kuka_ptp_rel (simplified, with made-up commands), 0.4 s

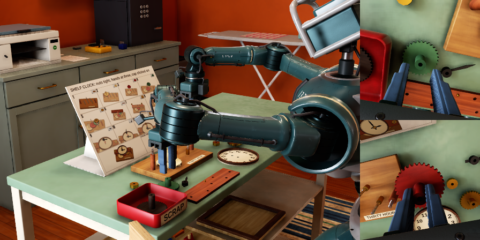R joints 104 31 -97 77 -78 93 -125, 541 -168 126, 0 0 -100, -15 -99 0, 17. L joints 104 42 -102 102 100 -86 50, 460 175 74, -1 0 -100, -15 -99 0, 31. Torso joints 253. Base. Camera -140 1253 604, 44 -85 -30, -89 -46 0

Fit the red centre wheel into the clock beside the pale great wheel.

R: PTP_REL {A1 4.16, A2 -12.36, A3 1.95, A4 -8.76, A5 4.06, A6 4.03, A7 4.32}
R: GRIP(0.0)
L: PTP_REL {A1 -0.02, A2 -0.02, A3 -0.02, A4 0.04, A5 -0.04, A6 0.03, A7 0.06}
